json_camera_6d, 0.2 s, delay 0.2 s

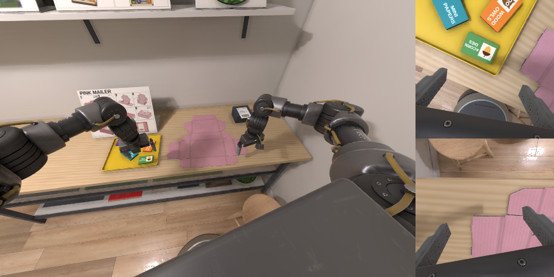R 223 62 771, 0 66 75, -93 27 -24, 110. L -327 69 692, -6 53 85, 94 -27 23, 110. Base. Head -21 49. Camera 700, 0 -66 -75
{"right": {"position": [0.223, 0.062, 0.771], "rotation": [0.360, 0.701, -0.616, -0.933, 0.270, -0.238], "gripper": 0.110}, "left": {"position": [-0.327, 0.069, 0.692], "rotation": [-0.349, -0.805, 0.481, 0.935, -0.267, 0.232], "gripper": 0.110}, "base": [0.000, 0.000, 0.000], "head": [-0.368, 0.850]}

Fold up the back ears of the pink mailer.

{"right": {"position": [0.224, 0.062, 0.770], "rotation": [0.360, 0.702, -0.615, -0.933, 0.270, -0.238], "gripper": 0.110}, "left": {"position": [-0.327, 0.069, 0.692], "rotation": [-0.349, -0.805, 0.480, 0.935, -0.266, 0.233], "gripper": 0.110}, "base": [0.095, -0.009, -0.204], "head": [-0.368, 0.850]}
